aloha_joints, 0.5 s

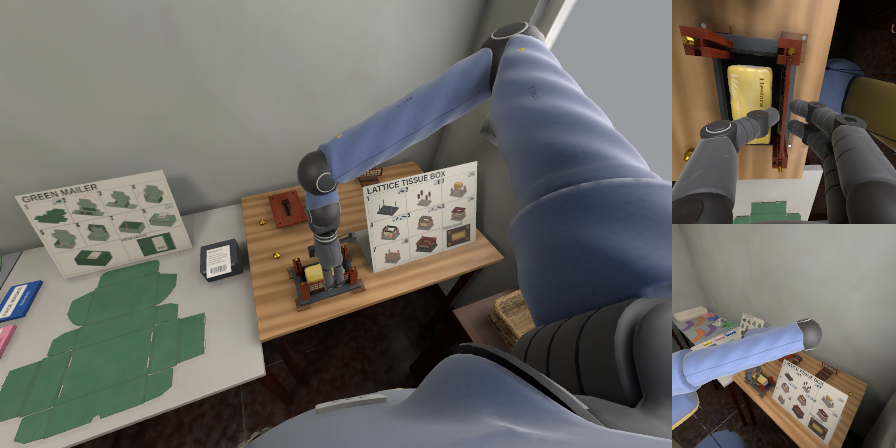R joints 99 35 -117 133 -69 -5 3, 500 -139 920, -8 0 -100, -100 -1 8, 11, tips 0 -18 176, 15 16 178, -15 16 178. Torso joints 774. Base. Head -19 48. Camera 131 -32 1588, 63 -22 -75, -33 -94 0
[1.727, 0.611, -2.043, 2.313, -1.199, -0.081, 0.057, 0.07, 0.000, -0.018, 0.176, 0.015, 0.016, 0.178, -0.015, 0.016, 0.178, 0.774, 0.000, 0.000, 0.000, -0.337, 0.836]

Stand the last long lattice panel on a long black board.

[1.786, 0.620, -2.028, 2.319, -1.209, -0.014, 0.058, 0.08, 0.000, -0.018, 0.176, 0.015, 0.017, 0.177, -0.015, 0.016, 0.178, 0.774, 0.000, 0.000, 0.000, -0.337, 0.836]
